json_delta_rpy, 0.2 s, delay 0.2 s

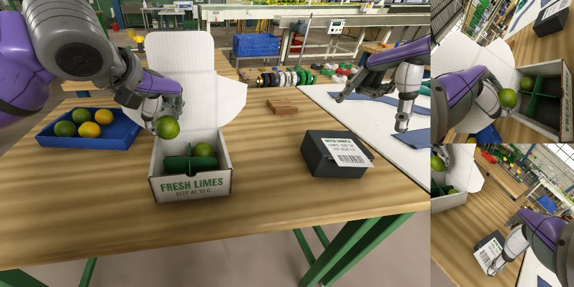R 489 -341 194, 0 0 -100, 97 26 0, 72, tips 15 -12 123, 15 106 124, 6 43 75, -10 41 66. L 573 45 148, 25 10 -96, -70 71 -10, 30, tips 15 -16 124, 15 -78 125, 6 -45 63, -10 -43 56. Base. Head -8 38. Camera 212 -12 364, 78 -11 -62, -14 -99 0

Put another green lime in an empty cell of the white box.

{"right": {"grip": 0.74}, "left": {"grip": 0.16}}
